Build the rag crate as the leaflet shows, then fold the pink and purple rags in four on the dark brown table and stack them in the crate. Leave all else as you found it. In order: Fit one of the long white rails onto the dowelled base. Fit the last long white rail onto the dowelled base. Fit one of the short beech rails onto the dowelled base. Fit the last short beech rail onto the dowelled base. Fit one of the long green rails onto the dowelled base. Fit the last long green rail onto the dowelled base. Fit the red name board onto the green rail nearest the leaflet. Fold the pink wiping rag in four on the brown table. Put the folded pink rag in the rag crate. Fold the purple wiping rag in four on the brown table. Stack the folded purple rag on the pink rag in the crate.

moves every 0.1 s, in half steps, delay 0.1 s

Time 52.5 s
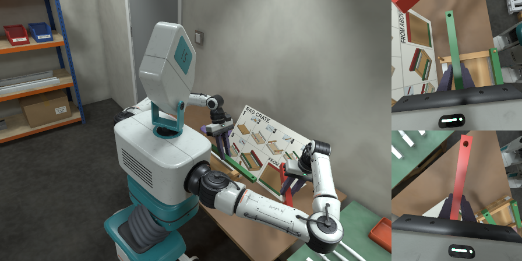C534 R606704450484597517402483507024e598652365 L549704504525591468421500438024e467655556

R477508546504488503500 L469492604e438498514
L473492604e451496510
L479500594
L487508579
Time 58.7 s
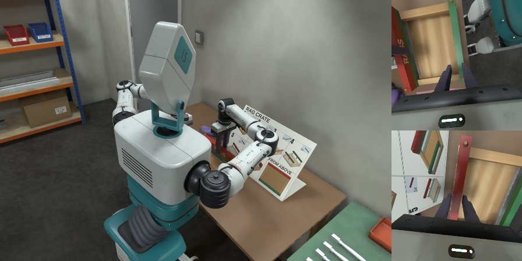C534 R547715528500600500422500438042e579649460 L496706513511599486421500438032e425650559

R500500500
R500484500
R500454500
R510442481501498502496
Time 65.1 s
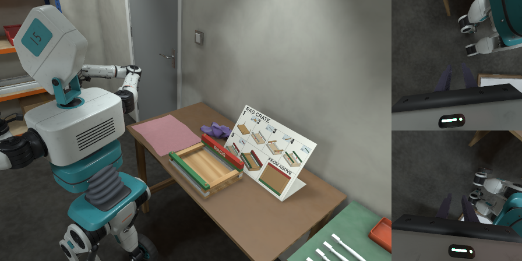C534 R347700567493599485584498445032e422650609 L319706481511599513575500433032e288650403

B537502543
B530501535
R503498501 B523500526
L501500502 B515500517
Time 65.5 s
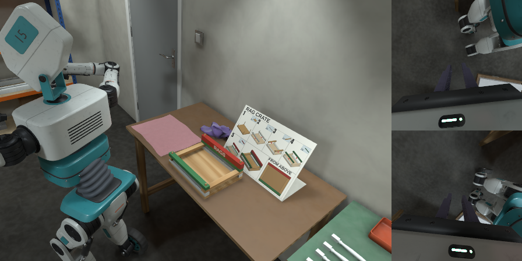C534 R325700567495599484589498455032e389650619 L306706479510598514582500442032e284650397

hold
B501500499
R503500501 B501500493
B503500488
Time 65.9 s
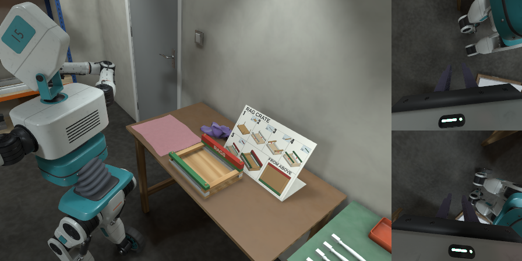C534 R320699567495599484591498458032e382650620 L303706478510599514583500445032e283651396

B504500483
B505500478
L501500502 B506500472
B507500467
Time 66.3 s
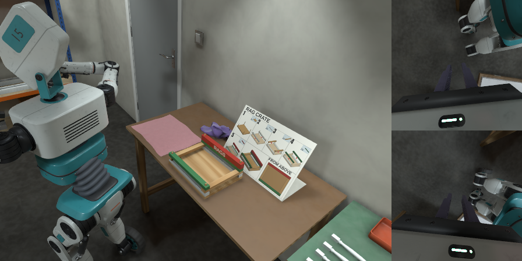C534 R323700571494599484588498452032e388650621 L302706484510599514580500440032e277651402

B508499462
R502500499 B508499457
B509500452
B510500448
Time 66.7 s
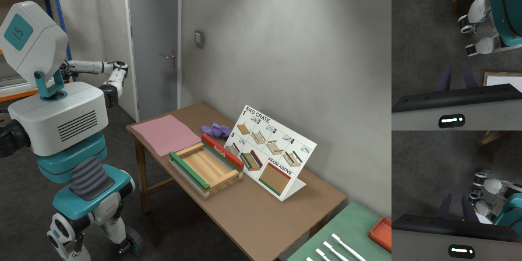C534 R331700580492599485581498442032e401650622 L299706496512599512572500431032e265651417

R500500500 B511499444
R501500502 B512499439
L501498502 B513499435
B514499432
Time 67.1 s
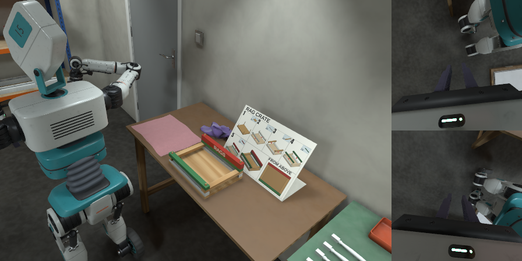C534 R345700591489599487570498429032e420650620 L298706514514599510559500419032e251651440

B514499430
B514499427
B515499423
B516499421
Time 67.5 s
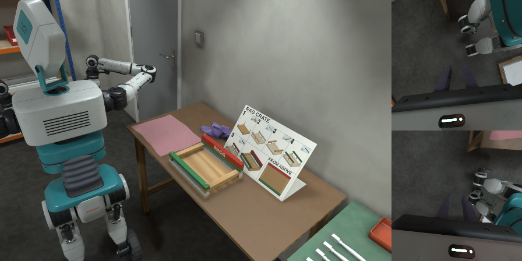C534 R363699601486599489553498415032e443650613 L301706536516599507540500408032e240650473

B516499419
B516499418
R502500499 B516499416
B517499415
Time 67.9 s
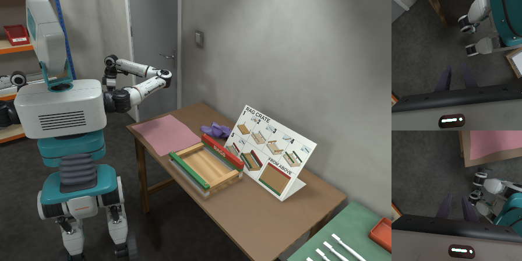C534 R386699606484599493530498405032e466650599 L310706559517599502516500401032e235650513

B517499414
B517498414
B517498414
B517499415
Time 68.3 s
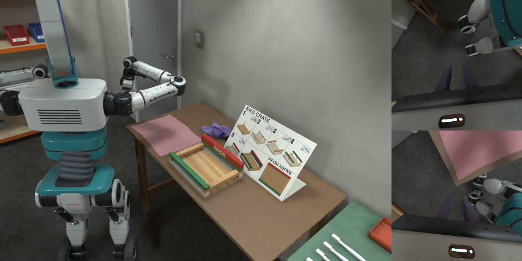C534 R412700606483599497504498400032e486650578 L326706580517599498489500401032e241650555

B516499416
L500500500 B516499417
B516499418
B516499419
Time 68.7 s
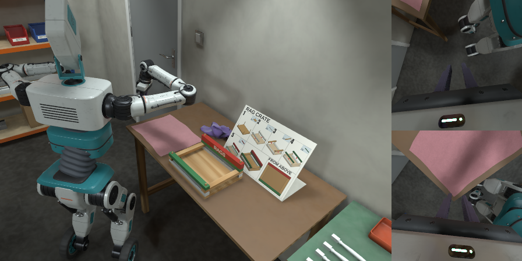C534 R436700599483599502479498402032e501650553 L346706596516599494465500406032e258650594

B516499421
B515499424
B514499427
B514499430
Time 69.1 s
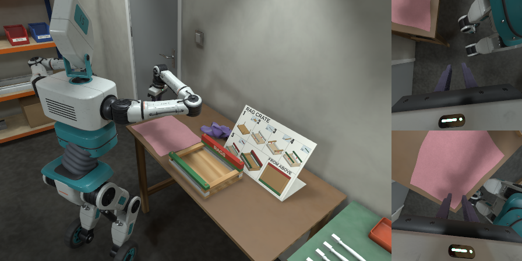C534 R455700588484599506456498410032e508650527 L367706606514599490444500417032e282650625

R500500500 B513499434
Re501494497 B512499437
B512499441
B511500445
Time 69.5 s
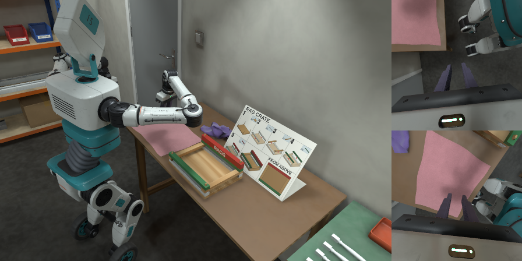C534 R468700577485598508441498419032e509650504 L385706610512599488430500429032e308650646

B510500449
B509500454
R500500500 B508499459
B507499463
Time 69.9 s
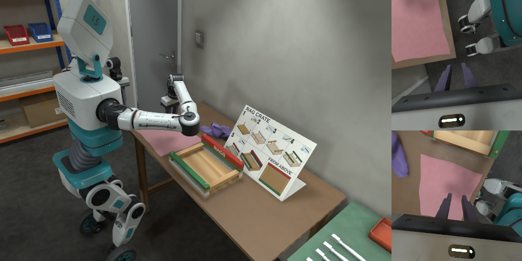C534 R478700564487598511428498430032e506649487 L402706611510599486419500442032e330650659

L498500501 B506500468
R498500501 B506500473
B505500479
B503500484
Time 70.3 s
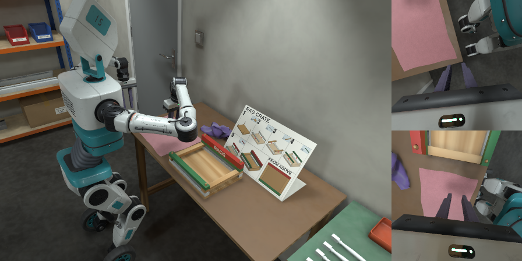C534 R483700556488599512422498437032e504649477 L411706610509599485414500450032e345650665

R501500502 B502500490
B501500495
R500500500
hold
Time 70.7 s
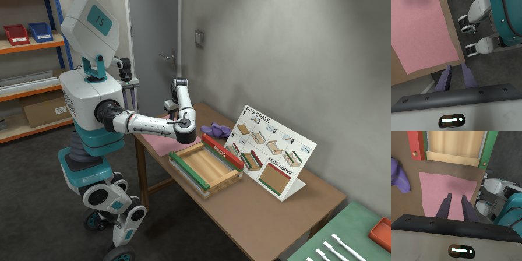C534 R484700554488599512420498439032e503649473 L414706610508599485412500452032e350650666

hold
hold
R520512512 L530508518500498500500
R542524525 L561518538500496500500
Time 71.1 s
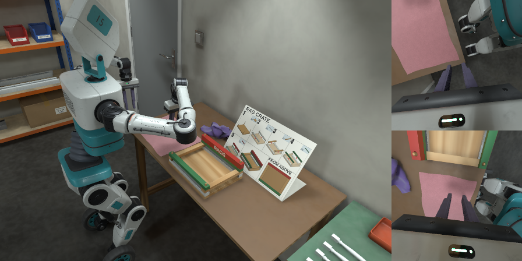C534 R485700554488599512421498439032e503649473 L414706610508599485412500452032e350650666

R556534534 L583524551498494501500
R561534536 L590524557500492500500
R564536536 L591524558500492500500
R565538538502498499500 L594524559500492500500e560506494
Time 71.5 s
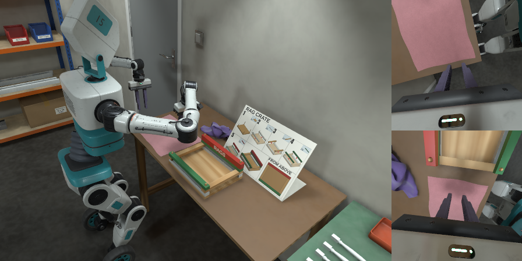C534 R497707562488598512421497439032e504652479 L432711621508598485415499448032e359653666

R566538540e505508540 L594526559502492499500e562502490
R565538538e503508541 L594526559502492499500
R563536539e503508544 L594528559501492497500
R557542536 L591530558501492497500
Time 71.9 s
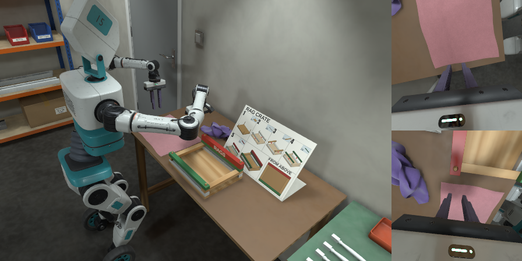C534 R509714569487598512421497438032e505655487 L450716632507598484418497443032e373655664

R551540532 L582532550502492499500
R538536525 L567532537502492499500
R521524514 L538522521
R507508505
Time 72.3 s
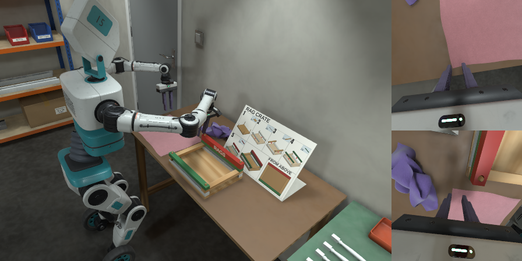C534 R521723576487598512421497439032e505658496 L468724643508598484421496439032e387658659

R501498502500498500500
R500498500500498500500
hold
R498504501 L502504499
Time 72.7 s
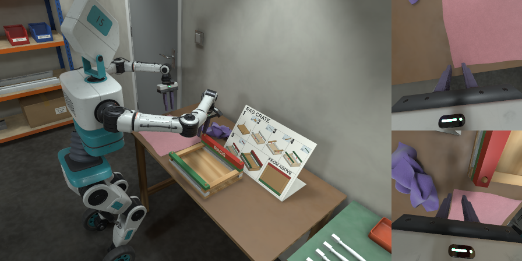C534 R521724576487598512422497438032e505658498 L469724644509599485421498438032e388659659

R497524504 L505524497
R494548505 L506548495
R494554505 L506554495
R494542505500500500489 L504544495500498500489
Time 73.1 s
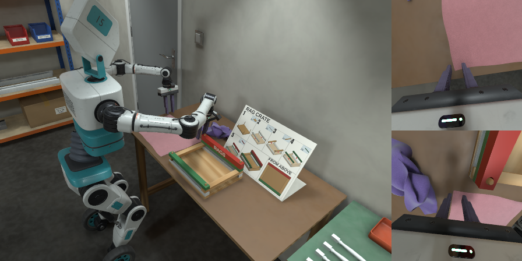C534 R520731577487598512422497438032e504661498 L470730643508599485421497438032e389661658

R495524503 L502524495
R497508499500500500478 L498508496500500500479
hold
R499506498500500500495 L497504499500500500490
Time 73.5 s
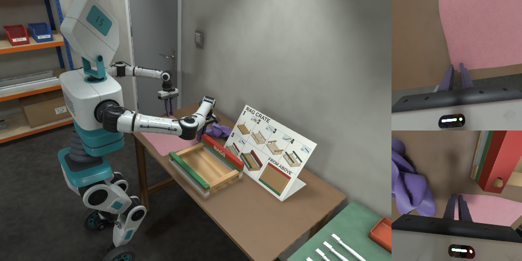C534 R519734578487598512422497438010e504663499 L470734642509598485422498438020e389664657

R498506496500500500495 L497504499500500500494
R498506496 L497504499500500500495
R498506496
R497506495 L496504500
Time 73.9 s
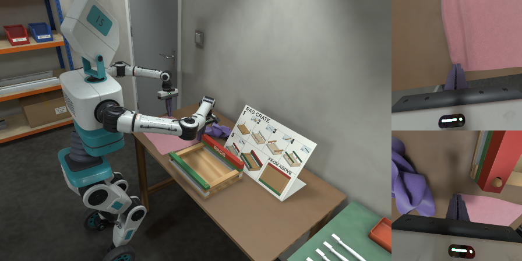C534 R519734578487598513422498438003e504663498 L470734642509598485422498438002e389664657

Le496494502
hold
hold
L498504501
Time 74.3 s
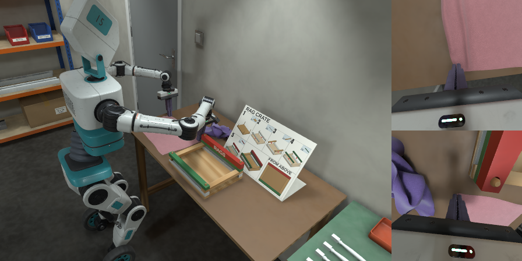C534 R519734577487598513422498438003e504663498 L469734641509598485422498438002e388663658

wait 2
R490476489 L488474495
R476446481 L476446485
R463432472 L463432476
R452440464 L451442467
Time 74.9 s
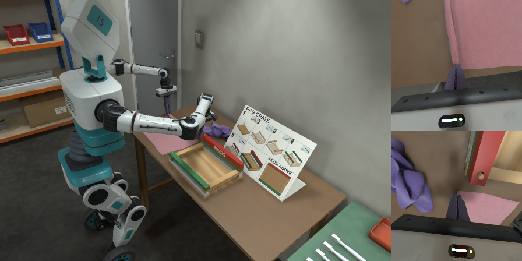C534 R515727575487598513422498438003e505661495 L466727639509598485422498438002e386661659

R444454457 L444454462
R437466454 L438466458e455480517
R432478452 L431476455
R431486450 L430486453
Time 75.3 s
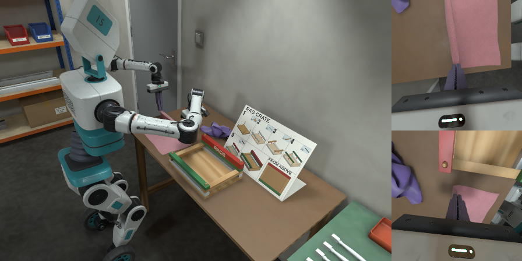C534 R502718566488598513422498438003e504657484 L453718631510598485422499438002e377656663

R430496448 L430498453
R430506448 L430508453
R431518450 L430516453
R434526451 L431526455
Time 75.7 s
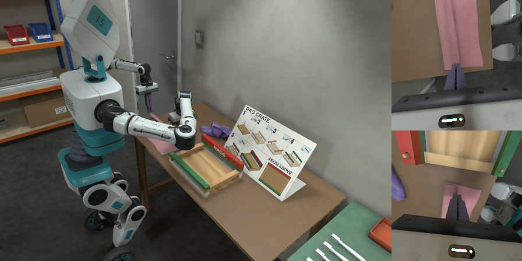C534 R489717556488598513422498438003e502657473 L440717621510598485422499438002e367656665

R437536454 L438538458
R442546458e487508471 L442548463e471512501
R451558462 L451556467
R462560470 L461558473
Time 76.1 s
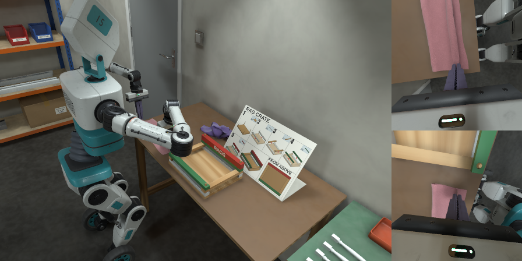C534 R474726546488598513422498438003e499659465 L426726611510598485422498438002e359659666

R477540482 L477538487
L492514497
hold
hold
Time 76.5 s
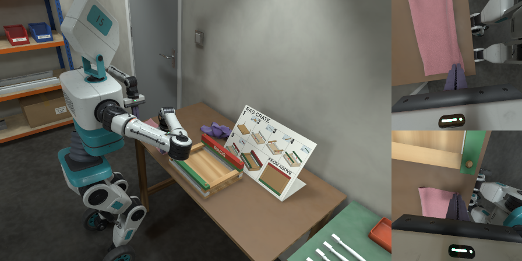C534 R470733543487598512422498438003e498661462 L422733609509598485422498438002e357662666

R502500499500500500519 L500500500500500500520
hold
hold
hold
hold
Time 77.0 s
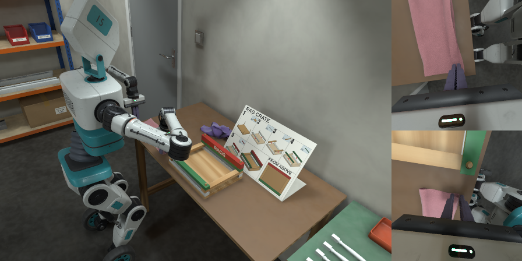C534 R470733543487598512422498438022e498661462 L422733609509598485422498438002e357663666

L500500500
hold
hold
hold
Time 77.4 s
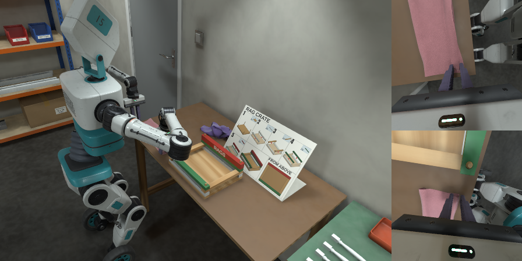C534 R470733543487598512422498438022e498661462 L422733609509598485422498438019e357663666

hold
R500496500 L500496500
R500476496 L495474503
R502454490500500500503 L491452505
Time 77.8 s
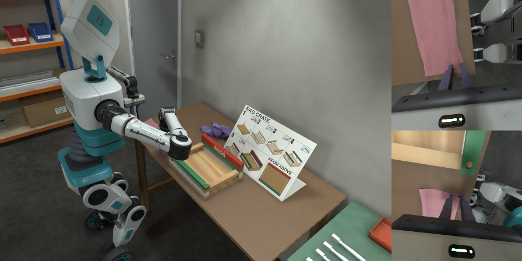C534 R470732543487598512422498438022e498661462 L422732609509598485422498438022e357662666

R502452490499492498500 L498444510500492500500
R504464495499484498507 L515450519499480498506
R506480499498474496500 L539462536496472497500
R506492503498468496505 L559470553496466497504
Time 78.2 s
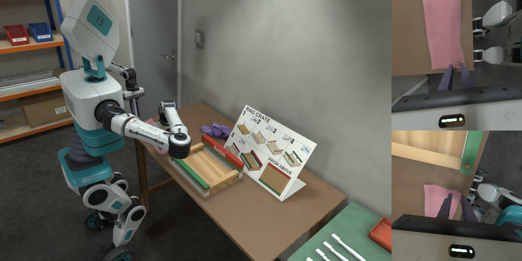C534 R471723541488599511427499432029e498658460 L423720612512598485428498431022e355658666

R508498507498464496500 L574474563498464496500
R510500506498464496504 L577476566498462496500
R510500506498464496500 L578478568499462494500e529486499
R511500508500464496505 L576478568499462494504
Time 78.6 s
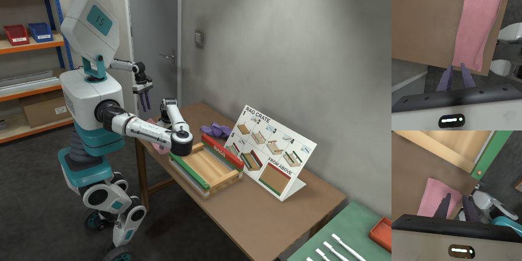C534 R472722542488599507448499415038e499658465 L439715626518598487450498413026e358656666

R511500508500464496500 L577476570499462494500
R511500508500466496505e507492517 L580476571502462495500
R511500508500466496500 L581478573502464495500
R511500508500464496504 L581480573501464493500
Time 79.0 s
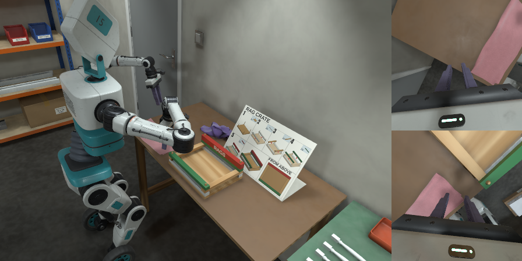C534 R475722544490599503473500404048e501657469 L456710641524597493476499403030e366654666

R511502508500464496500 L582478575501462493500
R509502509502464495500 L581478573503462494500
R511502508503466496500e503502505 L574478568503466494500e554482483
R511500508503466496500e502498508 L561482556503470494500
